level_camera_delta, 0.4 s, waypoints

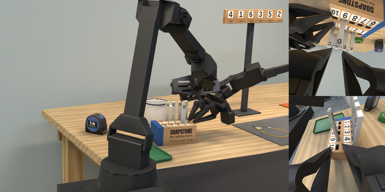R 174 427 1426, -72 55 -43, -52 0 85, 24. L 141 349 1406, -24 58 78, -96 -1 -29, 22. Camera 498, 1 24 97, 100 -3 0

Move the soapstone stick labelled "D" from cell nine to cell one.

R500500500500500500500 L501520500500500500500
